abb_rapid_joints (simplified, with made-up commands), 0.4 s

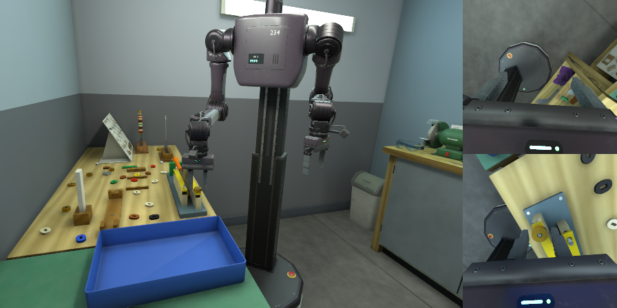R joints -9 3 -11 96 -16 -87 6, 391 -146 884, 0 0 -100, 37 -93 0, 38. L joints -47 -3 2 135 7 -88 59, 222 241 970, 0 0 -100, 93 -36 0, 110. Torso joints 930. Base. Camera 1185 283 1252, -90 -35 -26, -37 93 5
T_ROB_R: MoveAbsJ [-8.5,2.7,-10.9,96.1,-16.4,-87.0,6.1], v10, fine, tool0;
T_ROB_R: g_MoveTo 37.8;
T_ROB_L: MoveAbsJ [-47.2,-2.8,2.1,135.3,6.7,-88.1,58.7], v10, fine, tool0;
T_ROB_L: g_MoveTo 110.0;
Set_torso [929.7];
Set_base [0.0,0.0,0.0];

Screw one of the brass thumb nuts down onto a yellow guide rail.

T_ROB_R: MoveAbsJ [-6.3,3.0,-7.3,94.0,-40.0,-86.3,-22.8], v40, fine, tool0;
T_ROB_R: g_MoveTo 0.0;
Set_base [0.1,0.0,0.0];
